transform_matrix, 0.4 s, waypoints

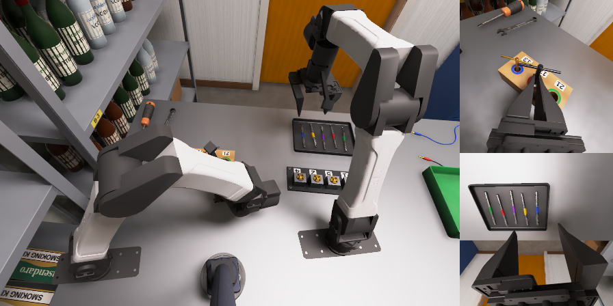R 399 -297 127, 3 -3 -100, 1 100 -3, 75. L 304 11 66, 82 32 -48, 37 -93 1, 7. Camera -88 -7 635, 58 -5 -81, -9 -100 0
right matrix: -1.000 0.010 0.028 0.399 0.009 1.000 -0.029 -0.297 -0.028 -0.029 -0.999 0.127; gripper: 0.075
left matrix: 0.443 0.366 0.819 0.304 0.182 -0.931 0.318 0.011 0.878 0.008 -0.478 0.066; gripper: 0.007

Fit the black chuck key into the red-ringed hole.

right matrix: -1.000 0.009 0.028 0.399 0.008 1.000 -0.029 -0.296 -0.028 -0.029 -0.999 0.127
left matrix: 0.431 0.364 0.825 0.304 0.180 -0.931 0.317 0.012 0.884 0.012 -0.467 0.063; gripper: 0.024
